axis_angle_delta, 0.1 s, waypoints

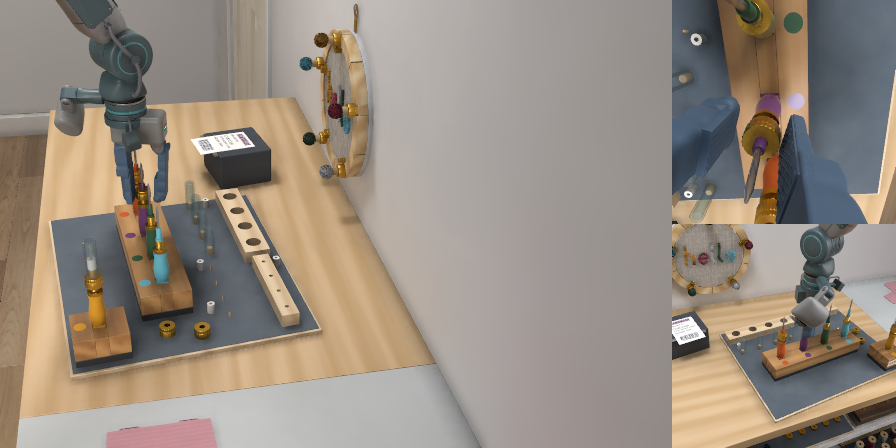R 443 280 132, 0 1 -100, -100 10 0, 34. Base. Camera 625 -1000 822, 11 86 -51, 99 -10 4

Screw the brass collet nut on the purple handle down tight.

position: 0.2 -1.0 0.1; rotation: -0.01 0.00 1.00 40.3
base: 0.0 0.0 0.0
